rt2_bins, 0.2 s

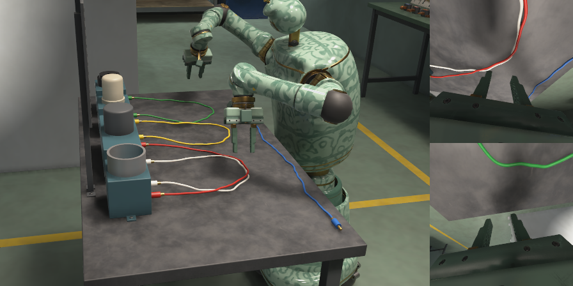R 434 -318 97, 3 -41 -91, 100 8 -1, 41. L 437 407 94, 6 40 -91, -100 10 -2, 41. Base. Camera 877 1752 754, -23 -88 -41, -97 24 3

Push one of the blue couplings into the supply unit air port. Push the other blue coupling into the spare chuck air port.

0 119 126 128 128 127 116 161 119 142 128 128 131 139 161 128 128 128
